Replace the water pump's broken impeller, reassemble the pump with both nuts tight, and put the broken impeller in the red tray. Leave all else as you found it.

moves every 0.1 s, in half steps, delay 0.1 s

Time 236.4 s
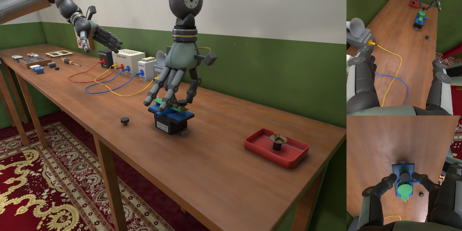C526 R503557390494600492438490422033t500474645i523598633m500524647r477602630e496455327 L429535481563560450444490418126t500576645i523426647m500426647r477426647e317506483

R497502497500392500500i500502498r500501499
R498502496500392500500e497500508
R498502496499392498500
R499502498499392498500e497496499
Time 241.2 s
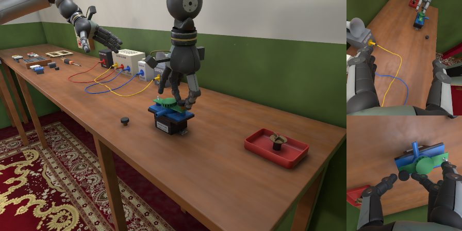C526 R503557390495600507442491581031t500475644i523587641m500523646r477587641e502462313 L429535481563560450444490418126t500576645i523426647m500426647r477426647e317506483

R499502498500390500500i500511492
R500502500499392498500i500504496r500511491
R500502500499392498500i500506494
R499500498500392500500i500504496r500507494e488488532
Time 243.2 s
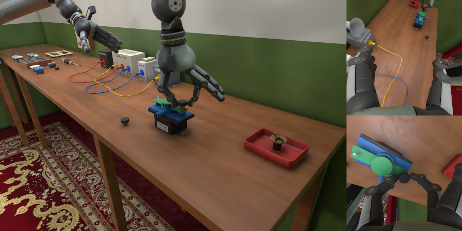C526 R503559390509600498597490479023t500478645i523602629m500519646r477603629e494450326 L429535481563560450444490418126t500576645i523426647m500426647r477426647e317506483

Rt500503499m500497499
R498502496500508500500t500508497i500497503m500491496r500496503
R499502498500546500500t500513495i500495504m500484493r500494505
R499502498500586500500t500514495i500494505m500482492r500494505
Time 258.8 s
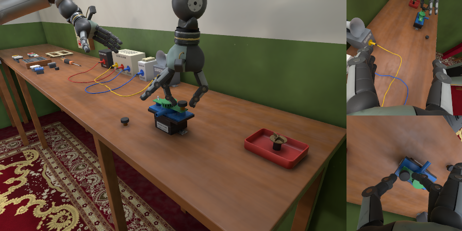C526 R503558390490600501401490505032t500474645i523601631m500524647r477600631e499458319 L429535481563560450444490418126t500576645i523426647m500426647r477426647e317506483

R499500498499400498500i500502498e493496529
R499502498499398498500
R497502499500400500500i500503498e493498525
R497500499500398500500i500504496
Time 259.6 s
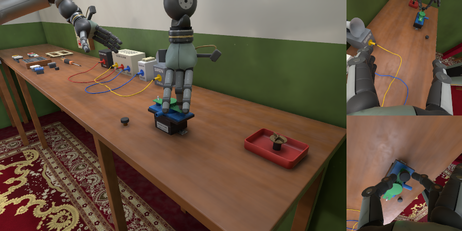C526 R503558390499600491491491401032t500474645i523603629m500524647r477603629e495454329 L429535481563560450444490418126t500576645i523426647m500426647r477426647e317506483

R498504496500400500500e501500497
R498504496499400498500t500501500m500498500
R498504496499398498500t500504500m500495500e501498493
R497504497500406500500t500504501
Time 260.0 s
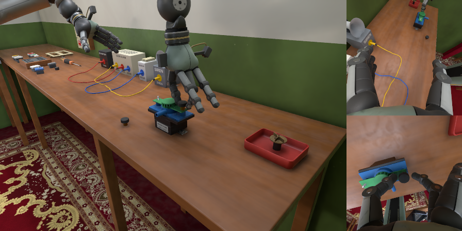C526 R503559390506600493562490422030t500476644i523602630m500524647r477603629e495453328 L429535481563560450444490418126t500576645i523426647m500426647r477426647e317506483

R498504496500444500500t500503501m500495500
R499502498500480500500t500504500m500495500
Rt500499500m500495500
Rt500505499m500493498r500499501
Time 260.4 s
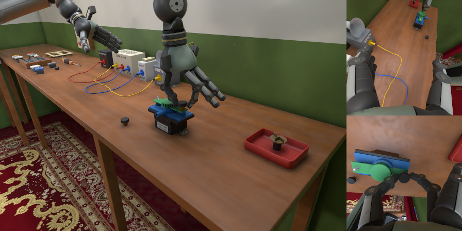C526 R503559390508600495585491449022t500479645i523602630m500519647r477603629e495452327 L429535481563560450444490418126t500576645i523426647m500426647r477426647e317506483

R501502497502506499500t500512495i500498502m500482492r500495504
R499502498502540499500t500520492i500495504m500472486r500494505
R499502498500576500500t500521491i500492506m500471485r500494505
R501500497500594500500t500521491i500493505m500470485r500494505
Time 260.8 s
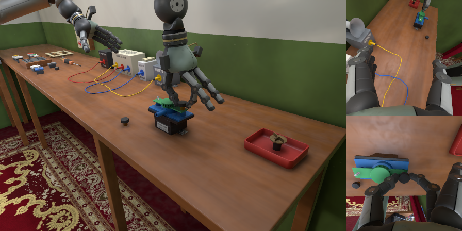C526 R503559390507600494573491432019t500480644i523598633m500517646r477598633e495453327 L429535481563560450444490418126t500576645i523426647m500426647r477426647e317506483

R501500497501594502500i500493505r500494505
R501500497501596502500i500493504r500493505
R499500498500596500500i500493504r500493504
R500500500500596500500i500493504r500493504e506514499
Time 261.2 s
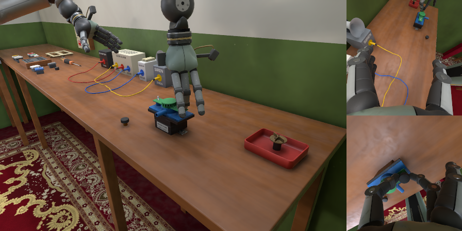C526 R503559390501600491510491401019t500481644i523589639m500517646r477591638e498459328 L429535481563560450444490418126t500576645i523426647m500426647r477426647e317506483

R500500500503596501500i500493504r500493504e500500496
R499500498502594499500i500493504r500493504
R500500500500590500500t500519492i500494503r500494503
R502500499501576502500
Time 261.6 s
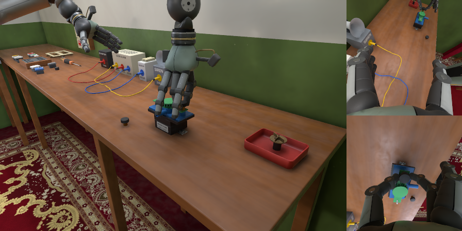C526 R503559390495600492442490419019t500481644i523581644m500518646r477583643e499461326 L429535481563560450444490418126t500576645i523426647m500426647r477426647e317506483

R500500500503562501500i500497501r500497501e503500488
R500500500502554499500e497488493
R500500500502552499500
R500500500502552499500
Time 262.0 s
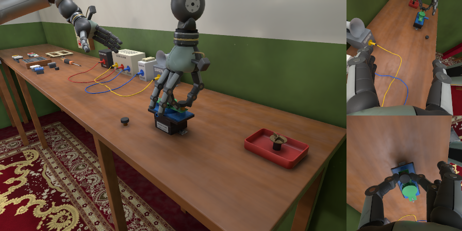C526 R503559389491600495412490454019t500481644i523577645m500518646r477579645e501463323 L429535481563560450444490418126t500576645i523426647m500426647r477426647e317506483

R500500500502550499500
R501500502502552499500
R501500502503550501500e504506489
R501500502503536501500
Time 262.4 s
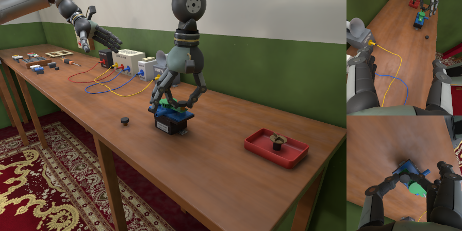C526 R503559389491600499401491487019t500481644i523577645m500518646r477578645e502466320 L429535481563560450444490418126t500576645i523426647m500426647r477426647e317506483

R503500501502522499500
R503500501500518500500
R499502498500496500500
hold
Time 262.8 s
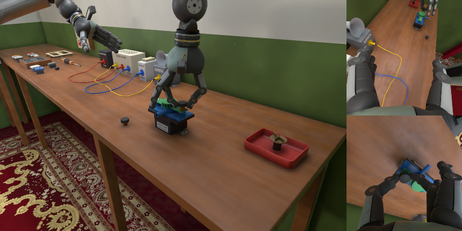C526 R503559389490599500401490508019t500481644i523577645m500518646r477578645e503466318 L429535481563560450444490418126t500576645i523426647m500426647r477426647e317506483

hold
hold
hold
R499502498502528499500
R499502498502556499500
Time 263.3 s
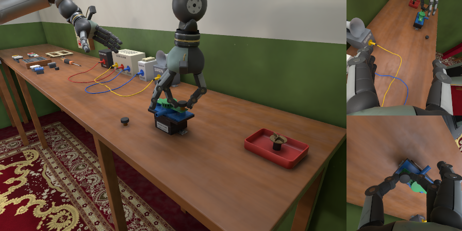C526 R503559389490600501401490506019t500481644i523577645m500518646r477578645e503466318 L429535481563560450444490418126t500576645i523426647m500426647r477426647e317506483

R500502500501562502500e502500488
R502502499501558502500e496486491
R502502499500552500500
R502502499502544499500
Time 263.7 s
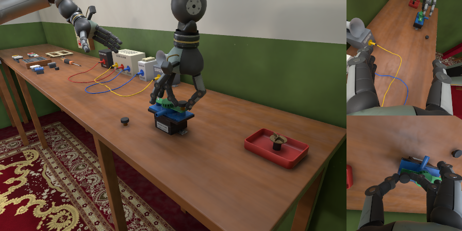C526 R503559389491599505413490548019t500481644i523577645m500518646r477578645e503466315 L429535481563560450444490418126t500576645i523426647m500426647r477426647e317506483

R502502499502528499500
hold
hold
R502500499t500514494m500476489r500499500
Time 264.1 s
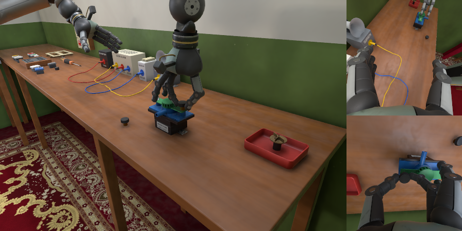C526 R503559389492599506421490561019t500481644i523577645m500518646r477578645e504467313 L429535481563560450444490418126t500576645i523426647m500426647r477426647e317506483

Rt500505498m500491497r500499500
Rt500499500m500500501r500501500
Rm500501500r500501500
R502500499t500499500
R501496497m500500499
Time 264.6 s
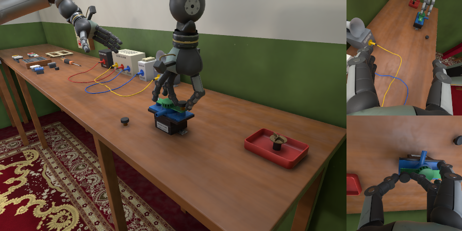C526 R503559389492599506422490561023t500479644i523577645m500520647r477579645e504467313 L429535481563560450444490418126t500576645i523426647m500426647r477426647e317506483

R499478498t500497500m500502499
R495462498502498499500t500495500i500508496m500504499r500508496
R476462504507492491500i500514492m500504500r500514492
R451472513511486484500i500514492r500514492
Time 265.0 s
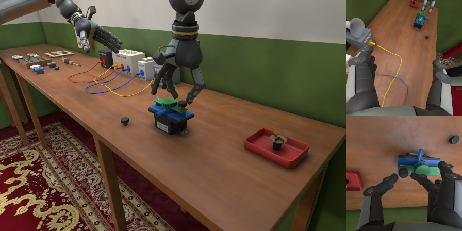C526 R502553390493599508421490560029t500476645i523581643m500523646r477583643e503465312 L429535481563560450444490418126t500576645i523426647m500426647r477426647e317506483

R427484523511482480500i500513492r500513491
R411494530508478479500i500510493r500511492e485472537
R403502533502474484500i500508494r500508493
R401508534494474487500i500507495r500505496
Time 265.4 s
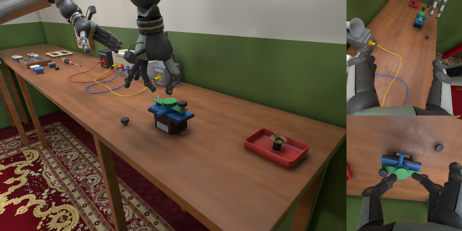C526 R486550396507599515412499547032t500474645i523596634m500524646r477599632e501460315 L429535481563560450444490418126t500576645i523426647m500426647r477426647e317506483

R405520532488474492500i500505496
R410530533481476497500r500502499
R425540528477478503500e455496607
R442546523476480506500e448490592
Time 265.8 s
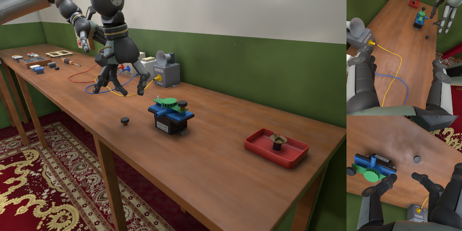C526 R466555403509599505405507529032t500474645i523602630m500524646r477603629e494457337 L429535481563560450444490418126t500576645i523426647m500426647r477426647e317506483

R466542512481486506500e462498564
R486530504487484506500
R497518499492452506500r500502498
R498508496494418507500
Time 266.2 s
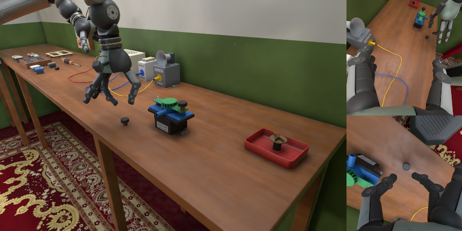C526 R459562406505600492401506512032t500474645i523602629m500524646r477601631e486457352 L429535481563560450444490418126t500576645i523426647m500426647r477426647e317506483

R499502498494404507500
R499500498494400507500
R499500498494398507500
R501500497494398507500
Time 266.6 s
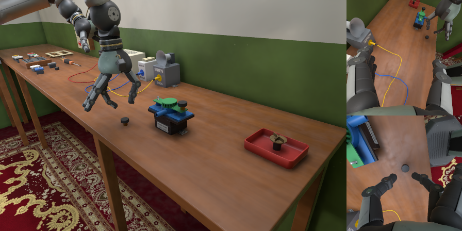C526 R459563406505600492418499442032t500474645i523602629m500524646r477601631e484455353 L429535481563560450444490418126t500576645i523426647m500426647r477426647e317506483

R501502497495400509500
R498502496495400509500
R498500496496400506500
R499500498496400506500e477474503
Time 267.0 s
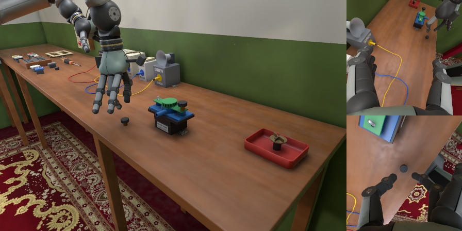C526 R459563406505600492481493402032t500474645i523602629m500524646r477601631e481451353 L429535481563560450444490418126t500576645i523426647m500426647r477426647e317506483

R499500498494398507500
R498504496494406507500
R501514497498442505500
R501522497
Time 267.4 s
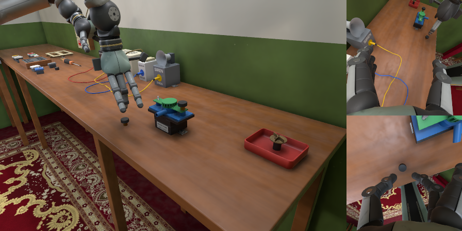C526 R459563406505600492549490414032t500474645i523602629m500524646r477601631e477446354 L429535481563560450444490418126t500576645i523426647m500426647r477426647e317506483

R501524497500498500500
R499520498
R497512499
hold
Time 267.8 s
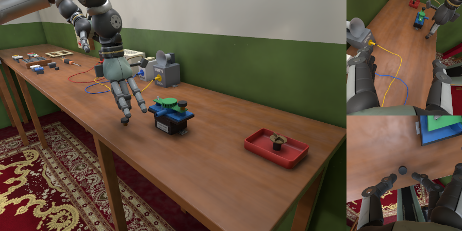C526 R459568406505600492553490415032t500474645i523602629m500524646r477601631e477449356 L429536481563560450444490418126t500576645i523426647m500426647r477426647e317506483

hold
hold
R501522497
R499542498t500501500m500499500r500502498
R499544498t500504500m500495500e500522520
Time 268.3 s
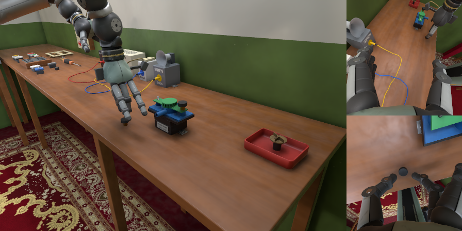C526 R459571406505600492552491415032t500474645i523602629m500524646r477601631e478450357 L429535481563560450444490418126t500576645i523426647m500426647r477426647e317506483

R501536497t500508500m500492500
R498520496t500504500m500495500r500502498
R498508496t500504500m500495500
Rt500501500m500496499
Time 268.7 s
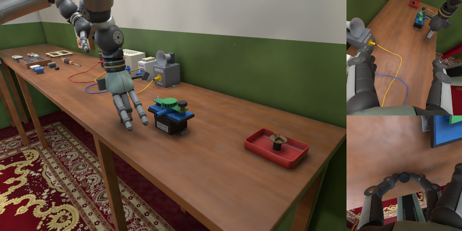C526 R459577406505600492552490415023t500479645i523602629m500519647r477600631e478454360 L429535481563560450444490418126t500576645i523426647m500426647r477426647e317506483

Rt500506498i500497503m500489496r500500499
R501500497t500511496i500494505m500482493r500497503
R501486497500496500500t500512495m500481492r500494505
R501468497500492500500t500513496i500494505r500494505
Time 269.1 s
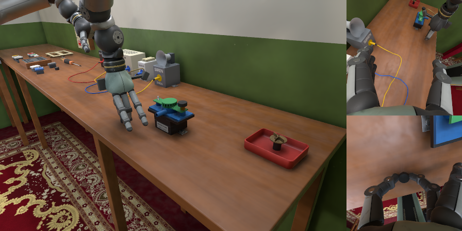C526 R459576406505600492553490416020t500480644i523599633m500517646r477597634e478454360 L429536481563560450444490418126t500576645i523426647m500426647r477426647e317506483

R501454497502482499500i500494505m500482493r500494504
R506450498500472500500i500493505r500495503
R513448499500466500500i500493505r500496503
R520448500501466502500t500508497m500487495r500494504
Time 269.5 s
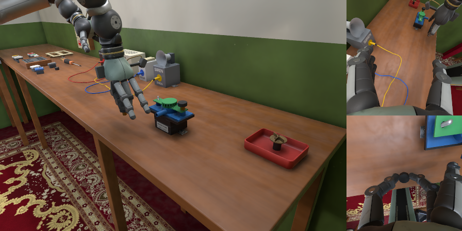C526 R460566406506600493566491425019t500480645i523591638m500517646r477590639e477448356 L429535481563560450444490418126t500576645i523426647m500426647r477426647e317506483

R526452500501466502500t500505499i500495503m500492498
R535456500500466500500i500498501r500499500
R542464501499466498500t500505498r500501499
R545470502499466498500i500499501r500500499e488476481
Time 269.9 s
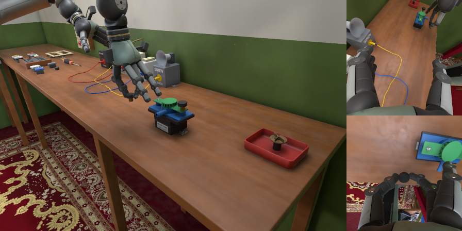C526 R466557407507600495581492442020t500480645i523587641m500518647r477585642e475440349 L429535481563560450444490418126t500576645i523426647m500426647r477426647e317506483

R549478503500466500500i500498501r500497501e491482484
R554484503500466500500t500506498i500499501m500490497r500496502e506496484
R554494503501468497500t500507498i500501499m500488496r500494503e521512489
R551504502501468497500t500508497i500500499m500488495e525518491
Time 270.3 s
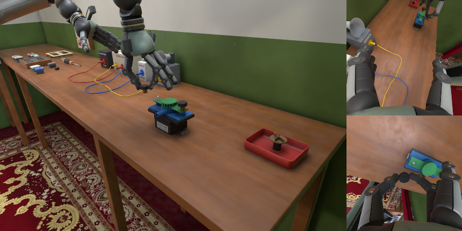C526 R478551408508600497594491468020t500480645i523586642m500518647r477583643e474437345 L429535481563560450444490418126t500576645i523426647m500426647r477426647e317506483

R536510502499474498500t500509497i500502499m500486495r500496502e521520498
R522512499499484498500t500510496m500485494e516518502
R508510499500492500500t500510497r500498501
hold
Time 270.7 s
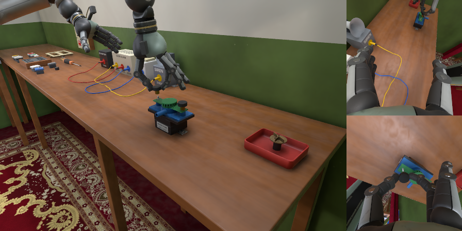C526 R485553409509600498598490484019t500480644i523586642m500517646r477579645e479441344 L429535481563560450444490418126t500576645i523426647m500426647r477426647e317506483

Rt500506498i500502499m500491497
Rt500505498m500492497
Ri500502499r500501499
R500504500
R499506503r500502499
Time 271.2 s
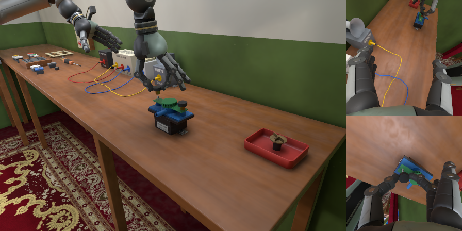C526 R486553409509600499598491485020t500480644i523589640m500518646r477578645e479441344 L429535481563560450444490418126t500576645i523426647m500426647r477426647e317506483

R499510503
R498510501
R499510498
R498510496
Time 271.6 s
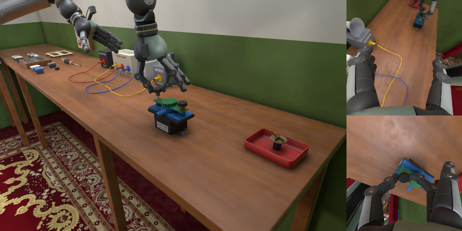C526 R485555410509600499598491485020t500480644i523588641m500517646r477580644e480442345 L429535481563560450444490418126t500576645i523426647m500426647r477426647e317506483

R498512496
R499510498
R501510497
R500510496
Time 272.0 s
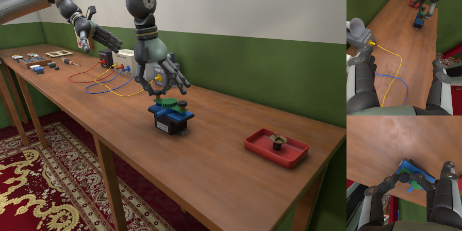C526 R485557410509600499598491485020t500480644i523588641m500517646r477580644e480443346 L429535481563560450444490418126t500576645i523426647m500426647r477426647e317506483

R498510496
R499500498t500506499m500490497
Rt500506499r500499501
Rr500498501
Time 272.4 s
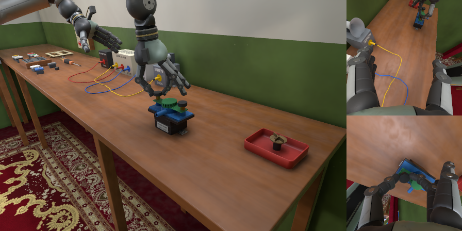C526 R485557410509600499598491485020t500480644i523588641m500518646r477580644e481444346 L429536481563560450444490418126t500576645i523426647m500426647r477426647e317506483

hold
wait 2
R499502498500544500500t500505498m500491497
R499502498500588500500r500501499
R499504498500606500500m500490496
